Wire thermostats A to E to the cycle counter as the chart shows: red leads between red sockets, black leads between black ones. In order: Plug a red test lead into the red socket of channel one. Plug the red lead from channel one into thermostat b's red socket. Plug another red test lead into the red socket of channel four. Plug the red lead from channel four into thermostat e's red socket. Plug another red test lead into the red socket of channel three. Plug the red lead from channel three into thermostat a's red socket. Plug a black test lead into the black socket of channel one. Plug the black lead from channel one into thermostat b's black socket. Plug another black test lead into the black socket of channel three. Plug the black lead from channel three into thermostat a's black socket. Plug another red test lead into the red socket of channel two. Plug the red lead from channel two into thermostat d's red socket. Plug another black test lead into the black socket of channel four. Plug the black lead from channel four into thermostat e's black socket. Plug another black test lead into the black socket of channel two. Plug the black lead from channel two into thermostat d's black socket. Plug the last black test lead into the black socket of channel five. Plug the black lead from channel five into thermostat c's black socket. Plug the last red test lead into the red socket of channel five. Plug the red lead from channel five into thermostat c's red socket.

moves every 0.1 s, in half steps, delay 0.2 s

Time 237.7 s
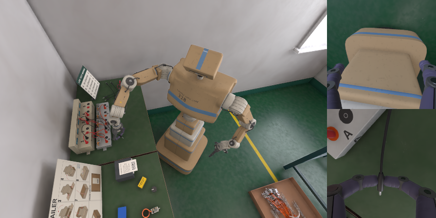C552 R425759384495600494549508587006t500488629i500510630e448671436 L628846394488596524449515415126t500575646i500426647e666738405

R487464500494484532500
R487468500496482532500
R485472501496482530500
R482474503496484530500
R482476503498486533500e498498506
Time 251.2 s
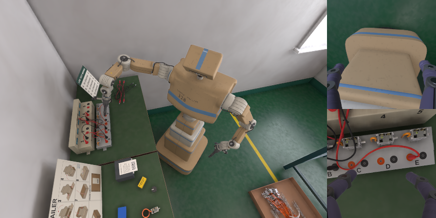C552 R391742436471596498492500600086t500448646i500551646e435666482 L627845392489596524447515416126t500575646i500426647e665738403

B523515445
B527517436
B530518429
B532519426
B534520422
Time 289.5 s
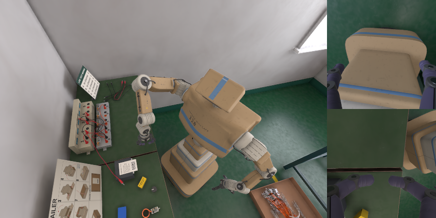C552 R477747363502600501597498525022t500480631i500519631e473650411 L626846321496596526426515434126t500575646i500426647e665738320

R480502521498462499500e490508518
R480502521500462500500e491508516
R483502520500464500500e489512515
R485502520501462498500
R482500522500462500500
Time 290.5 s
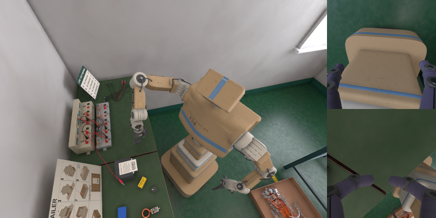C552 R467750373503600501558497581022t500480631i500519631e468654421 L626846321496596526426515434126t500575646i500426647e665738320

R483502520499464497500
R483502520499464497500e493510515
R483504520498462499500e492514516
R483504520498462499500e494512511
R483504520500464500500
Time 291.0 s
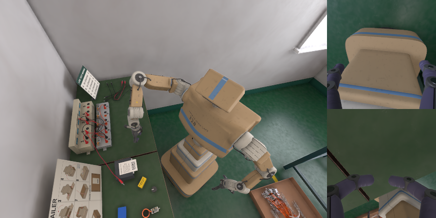C552 R461751379504600502526497596022t500480631i500519631e466657426 L626846321496596526426515434126t500575646i500426647e665738320

R483506520500464500500
R483506520498462499500e494516513
R483506520498462499500
R482510522498462499500
R485512520498464499500
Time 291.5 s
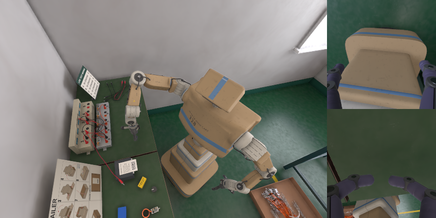C552 R457753383504600502491498600022t500480631i500519631e464659430 L625846321496596526426515434126t500575646i500426647e665738320

R486514516498466499500
R489514513498470499500e494520504
R492516510500478500500e494520506
R496514507500486500500
R499508504
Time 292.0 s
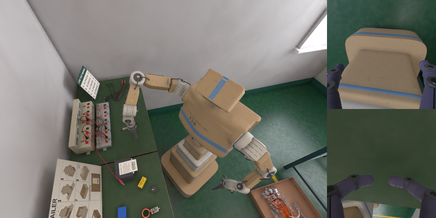C552 R452757388505600502460500591022t500480631i500519631e463662433 L626846321496596526426515434126t500575646i500426647e665738320

R502500501500498500500
hold
hold
hold
hold
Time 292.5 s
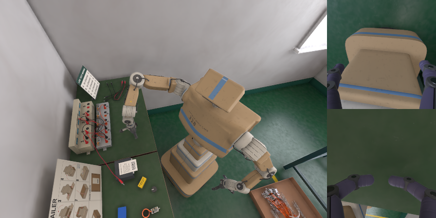C552 R452759389505600502454500589022t500480631i500519631e463664433 L625846321496596526426515434126t500575646i500426647e665738320

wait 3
B498496500
B494486500
B489473500
B485465499
B484464499
B487469499
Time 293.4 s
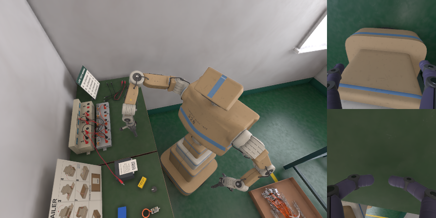C552 R450759394505600503454500589022t500480631i500519631e461664439 L624846327496596527426515434126t500575646i500426647e663738326

B493482499
hold
hold
hold
hold
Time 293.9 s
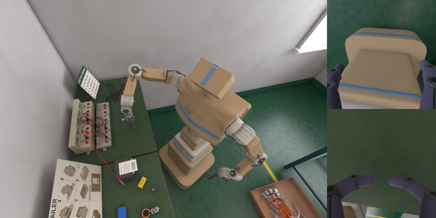C552 R446759409505600502454500589022t500480631i500519631e458664452 L620845341496596526426515434126t500575646i500426647e659738339

R501498504
hold
hold
R498494493499508502500t500498500i500503500
R492492485499518504500
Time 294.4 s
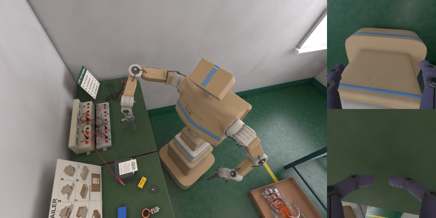C552 R446759409505600502454500589022t500480631i500519631e458664453 L620846340496596526426515434126t500575646i500426647e659738339

R487488477499526504500
R482486471499532504500
R481482468498534506500
R482480467498536506500
R482478467498536506500
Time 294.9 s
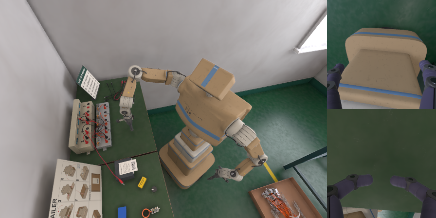C552 R443757403503600501471500596026t500479631i500521631e458664449 L620846340496596526426515434126t500575646i500426647e659738339

R482476467496536505500
R481474468496536507500
R481474468496536507500
R481476468496534505500
R481476468496534505500
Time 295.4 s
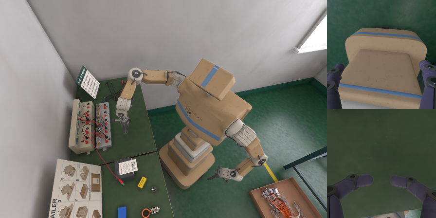C552 R438752394498600499504502600027t500479631i500521631e460663442 L620846340496596526426515434126t500575646i500426647e659738339

R481476468496534505500
R482474467494536504500
R481476468494536504500
R481478468494536504500
R482480467494534504500
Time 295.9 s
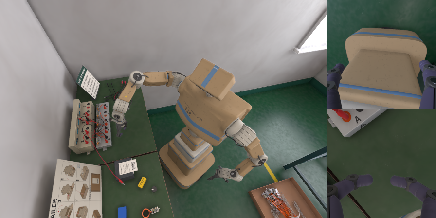C552 R432746385493600496536506593027t500479631i500521631e462663433 L620846340496596526426515434126t500575646i500426647e659738339

R481482468492534504500
R481486468492534504500
R478490470492536504500
R479494468492536504500
R483498469492534504500e537524445
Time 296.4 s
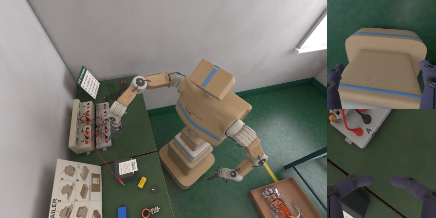C552 R426741375488599494564512576027t500479631i500521631e467664422 L620846340496596526426515434126t500575646i500426647e659738339

R484504472492532504500e533528452
R486510479492526504500
R490516486495518503500
R496518494497512501500
R499512497497506501500
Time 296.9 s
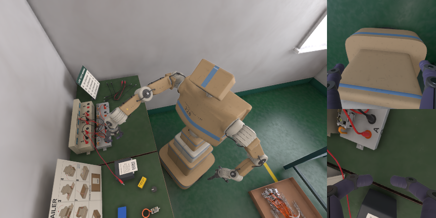C552 R421742367483598492584518551027t500479631i500521631e475671409 L620846340496596526426515434126t500575646i500426647e659738339

hold
hold
hold
hold
hold
R502498507
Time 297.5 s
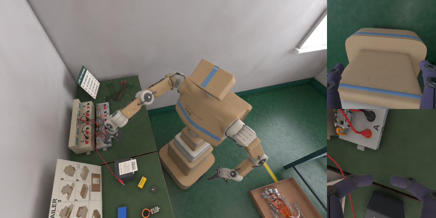C552 R420745365482598491586520546027t500479631i500521631e476674407 L620846340496596526426515434126t500575646i500426647e659738339

R501498509
hold
hold
hold
B501497504
B504488516
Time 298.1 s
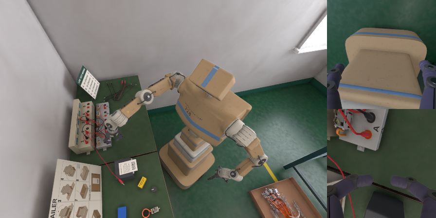C552 R420745366482598491586520547027t500479631i500521631e476674408 L620846340496596526426515434126t500575646i500426647e659738339

B510476532
B515465548
R496500507500502500500 B518458558
B520454564
B520456561
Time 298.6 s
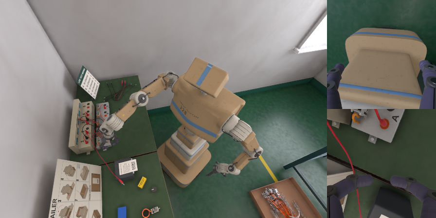C552 R414745355484598489581520556027t500479631i500521631e467674404 L616846351493596526434515427126t500575646i500426647e656739351

B517463552
B512473537
B506485521
hold
hold
